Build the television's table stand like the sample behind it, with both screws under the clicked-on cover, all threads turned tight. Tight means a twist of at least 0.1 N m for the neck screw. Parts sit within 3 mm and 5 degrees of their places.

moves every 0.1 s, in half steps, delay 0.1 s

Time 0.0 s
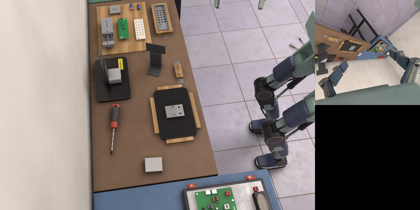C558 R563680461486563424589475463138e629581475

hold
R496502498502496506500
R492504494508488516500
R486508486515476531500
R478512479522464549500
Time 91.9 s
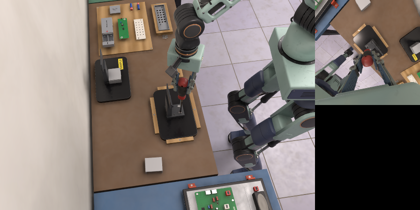C558 R514703396500600500413500549031e584582411

R502504499502614499500e506506472
R502504499502614499500
R502504499500614500500
R501504502500612500500
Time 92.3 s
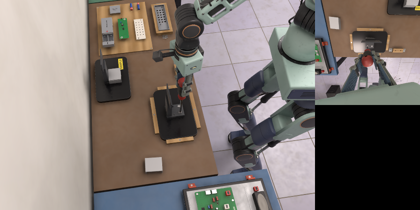C558 R514703396499600500480500598031e585583406

R500504500500614500500e505510468
R500504500502614499500
R502504499502614499500
R503504500500612500500
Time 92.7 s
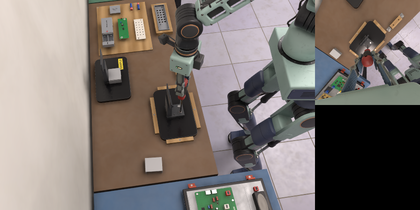C558 R514703396500600500552500585031e587584401

R503504500500612500500e507514461
R500504500500614497500
R502504499500614497500
R503504500502612499500
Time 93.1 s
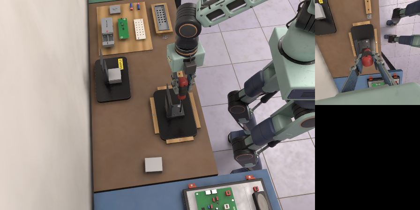C558 R514703396500600499599500516031e588587394

R503504500502614499500
R502504499502612499500e507530448
R502504499502614499500
R502502499502606499500
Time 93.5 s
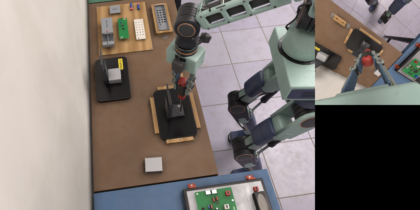C558 R514703396499600499570500428031e590593382

R503496500502566499500
R503490500502514499500
R500490500500456497500
R499496498499410498500
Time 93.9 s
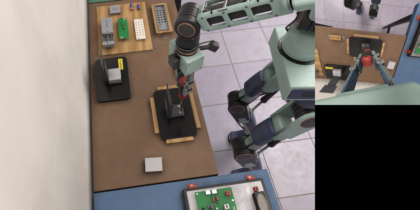C558 R514702396500600500552500415031e592595379

R498500501499390498500e493474542
R500498500497388500500
R499498498498388501500
R500500500500388500500
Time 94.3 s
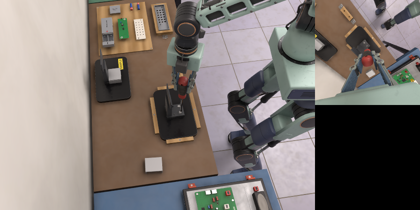C558 R514702396500600499598500479031e590589388

R502500499500386500500
R500498500499386498500e493488532
R501498502499386498500
R502500499499388498500
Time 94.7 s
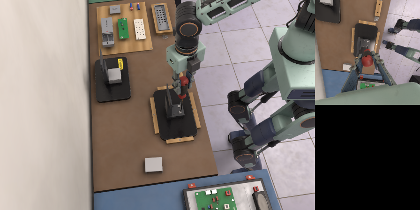C558 R514702396500600500579500561031e588585396

R500500500500388500500
R500498500500388500500
R500500500500388500500
R500500500499388498500
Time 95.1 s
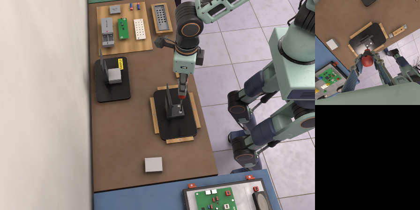C558 R514702396500600500496500600031e586583405

R500500500499386498500e494496518
R500498500500386500500
R500500500500386500500
R500500500500386500500
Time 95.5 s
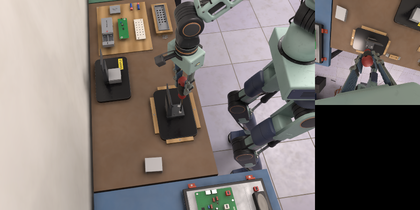C558 R514702396500600500422500563031e585582409

R500500500500386500500
R500500500500386500500
R500498500500388500500
R500500500500394500500
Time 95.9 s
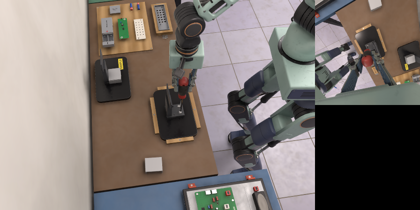C558 R514702396500600500400500492031e584581413

R500506500500436500500
R500512500500476500500
R500510500
Re498502491
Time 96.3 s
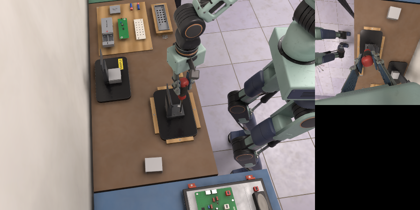C558 R514704396499600500411499454031e583581415

hold
hold
R500502500500548500500
R502504499500596500500
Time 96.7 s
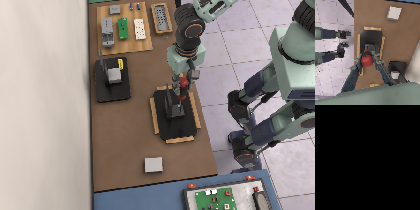C558 R514704396499600500406499466031e583582414

R500504497500612500500
R500504497500614500500
R499504498500614500500e504506473
R499504498500614500500
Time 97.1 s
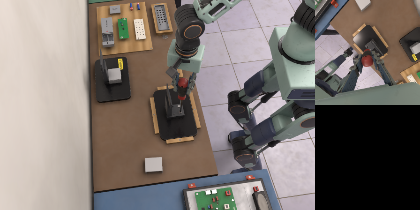C558 R514704396500600500408499539031e584582411

R500504497500616500500
R502504499500614500500
R500504500498614501500
R500504500500616500500e506510469
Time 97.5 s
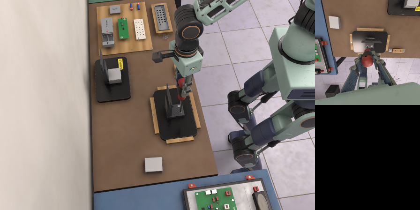C558 R514704396500600500479500598031e585583405

R499504498500616500500
R499504498500614500500
R500504500500614500500
R500504500500614500500e508512462
